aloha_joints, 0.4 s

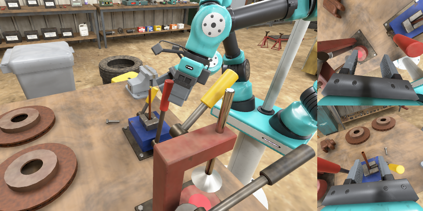R joints -15 21 133 -123 61 -42, 602 -192 232, 80 -44 -40, -46 -89 3, 41. L joints -34 37 81 -32 56 -15, 689 -24 296, 38 -6 -92, -82 -48 -31, 59. Camera 1022 272 562, -55 -62 -56, -76 65 3
[-0.588, 0.647, 1.412, -0.551, 0.970, -0.269, 0.63, -0.263, 0.362, 2.326, -2.138, 1.065, -0.741, 0.44]

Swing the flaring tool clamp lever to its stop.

[-0.588, 0.647, 1.412, -0.551, 0.970, -0.269, 0.63, -0.307, 0.289, 2.266, -1.701, 0.863, -1.099, 0.53]
